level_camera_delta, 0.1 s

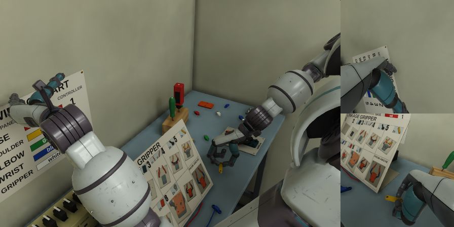R 203 833 941, -13 94 -32, -96 -4 29, 0, tips 24 41 133, 27 69 136, 9 55 83. L -366 372 734, -14 -9 99, 90 -43 9, 119, tips 21 14 152, 30 -130 154, 6 -130 154. Base. Camera 868, 0 52 85, 100 0 0

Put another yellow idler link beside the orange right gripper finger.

R519481538500493500499t500503499i501496498m500500499 L500500500t500500500 B500500500
